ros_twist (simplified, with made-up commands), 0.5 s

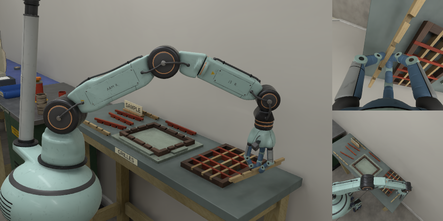R 444 -461 72, 0 0 -100, 16 99 0, 4, tips 0 -13 145, 6 6 143, -4 6 144. Base. Camera -508 -1046 633, 63 71 -32, 75 -66 3

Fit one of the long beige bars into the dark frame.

twist: {linear: {x: -0.041, y: 0.245, z: 0.016}, angular: {x: -0.02, y: 0.00, z: -0.71}}
gripper: {position: 0.034}
thumb: {thumb_x: 0.000, thumb_y: 0.000, thumb_z: 0.000}
index: {index_x: 0.000, index_y: 0.000, index_z: 0.000}
middle: {middle_x: 0.000, middle_y: 0.000, middle_z: 0.000}
cmd_vel: {linear: {x: 0.000, y: 0.000}, angular: {z: 0.000}}
